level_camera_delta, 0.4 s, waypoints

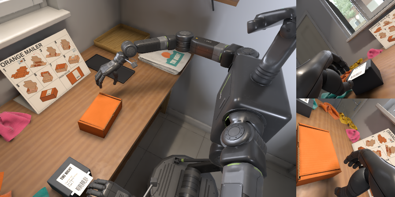R -145 724 765, -12 99 -7, -85 -14 -51, 66, tips 15 6 125, 22 87 126, 4 88 125, -12 88 122, -27 90 109. L -108 748 238, -73 63 27, 59 78 -22, 24, tips 15 -27 124, 21 -66 126, 4 -66 125, -13 -67 122, -27 -69 109. Base. Camera 856, 8 73 68, 99 -10 0

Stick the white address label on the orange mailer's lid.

R501501502500500500501t499500500i500499499m500500500r500500500l500500500 L477528510503499508501t500500500i500500500m500501500l500499500 B500500500
